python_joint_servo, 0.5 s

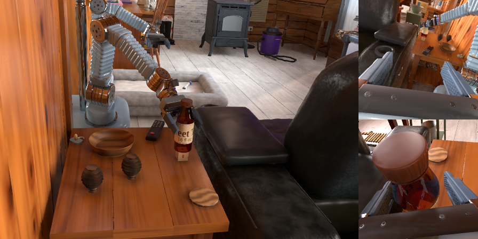R joints 109 -4 57 110 73 -15 105, 366 -714 137, 38 -78 -51, -90 -44 0, 94. L joints -8 -9 -5 128 67 69 68, 364 50 251, 10 -98 -16, -99 -11 4, 94. Torso joints 234. Camera 102 -1776 645, 20 89 -40, 98 -18 7
right.servo_j([1.903, -0.062, 1.001, 1.913, 1.277, -0.266, 1.830])
right.gripper.move(0.094)
left.servo_j([-0.135, -0.151, -0.090, 2.229, 1.172, 1.196, 1.184])
left.gripper.move(0.094)
torso.move(0.234)

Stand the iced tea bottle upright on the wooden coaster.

right.servo_j([1.902, -0.064, 0.996, 1.914, 1.268, -0.258, 1.846])
right.gripper.move(0.050)
